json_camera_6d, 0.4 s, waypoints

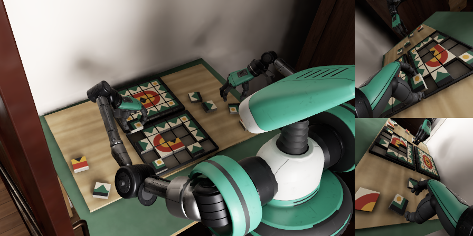R 235 -87 1491, -9 68 73, -99 2 -14, 57, tips 15 11 124, 24 83 126, 7 83 126, -10 41 66, -22 39 59. L -161 21 1339, -1 70 71, -85 37 -37, 45, tips 15 -16 124, 23 -76 125, 6 -76 125, -10 -42 56, -22 -41 51. Base. Camera 1070, 7 -69 -72
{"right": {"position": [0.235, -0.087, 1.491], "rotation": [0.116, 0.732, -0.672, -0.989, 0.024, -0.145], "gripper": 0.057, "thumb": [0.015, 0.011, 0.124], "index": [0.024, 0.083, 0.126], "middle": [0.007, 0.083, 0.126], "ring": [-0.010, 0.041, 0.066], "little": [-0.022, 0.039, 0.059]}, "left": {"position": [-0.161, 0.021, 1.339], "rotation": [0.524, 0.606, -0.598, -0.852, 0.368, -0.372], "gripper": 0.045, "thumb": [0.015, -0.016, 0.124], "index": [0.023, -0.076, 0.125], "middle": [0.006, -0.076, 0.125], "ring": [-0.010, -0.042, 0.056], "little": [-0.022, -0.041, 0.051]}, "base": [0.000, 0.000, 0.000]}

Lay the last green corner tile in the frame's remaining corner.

{"right": {"position": [0.236, -0.087, 1.487], "rotation": [0.115, 0.736, -0.668, -0.989, 0.021, -0.146], "gripper": 0.057, "thumb": [0.015, 0.011, 0.124], "index": [0.024, 0.083, 0.126], "middle": [0.007, 0.083, 0.126], "ring": [-0.010, 0.041, 0.066], "little": [-0.021, 0.039, 0.059]}, "left": {"position": [-0.159, 0.021, 1.335], "rotation": [0.524, 0.611, -0.594, -0.852, 0.368, -0.372], "gripper": 0.030, "thumb": [0.016, -0.036, 0.120], "index": [0.022, -0.066, 0.123], "middle": [0.006, -0.065, 0.122], "ring": [-0.010, -0.041, 0.057], "little": [-0.021, -0.041, 0.052]}, "base": [-0.022, 0.000, 0.001]}
